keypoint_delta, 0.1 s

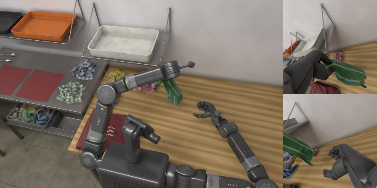R 199 1123 766, -81 43 40, 45 0 90, 51, tips 15 14 124, 21 80 125, 4 80 126, -13 80 122, -28 83 110. L 35 931 849, -3 99 11, 26 11 -96, 3, tips 14 -42 122, 20 -59 125, 5 -60 125, -13 -54 122, -28 -57 109. Base. Camera 1293, -8 78 63, 99 10 0

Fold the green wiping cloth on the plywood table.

R500500500502501504498500496t500501500i500500500m500499500r500500500l500500500 L500500500499500505501501496t503485494i500510497m500505498r500501500 B500500500
